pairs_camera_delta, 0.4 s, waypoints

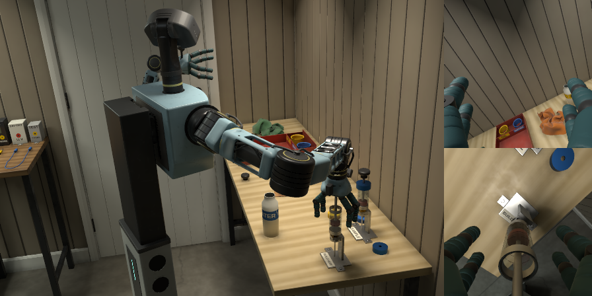R 345 205 1395, 7 92 37, 76 19 -62, 88, tips 18 -52 131, 19 52 131, -19 52 131, -19 -52 131. L -48 -342 1873, 100 0 -1, 0 74 -67, 112, tips 19 66 131, 19 -66 131, -19 -66 131, -19 66 131. Base. Camera 902, -8 -92 -38

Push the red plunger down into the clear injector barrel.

R: position x=+1 y=+20 z=+7 rotation rx=+0.2 ry=+0.0 rz=-0.2 grip=+1 thumb thumb_x=+0 thumb_y=-1 thumb_z=+0 index index_x=+0 index_y=+0 index_z=+0 middle middle_x=+0 middle_y=+1 middle_z=+0 ring ring_x=+0 ring_y=+0 ring_z=+0 | L: position x=+0 y=+0 z=+0 | base forward=+0 left=+0 turn_left=+0.0
